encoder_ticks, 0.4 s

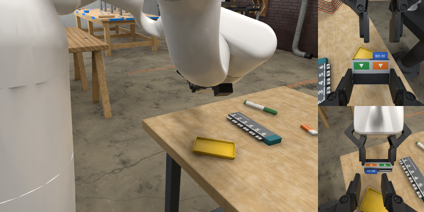R joints 36 7 -6 119 82 29 -102, 564 20 200, 34 74 -57, 91 -42 0, 36. L joints 0 39 8 74 44 88 -118, 613 87 166, -34 -72 -61, -90 43 0, 59. Camera 87 -466 435, 50 76 -42, 84 -54 1
2458,2128,1976,3400,2979,2381,888,36,2053,2486,2141,2895,2553,3054,709,59

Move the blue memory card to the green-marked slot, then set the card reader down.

2460,2133,1979,3395,2984,2374,884,36,2052,2487,2141,2896,2554,3054,709,49
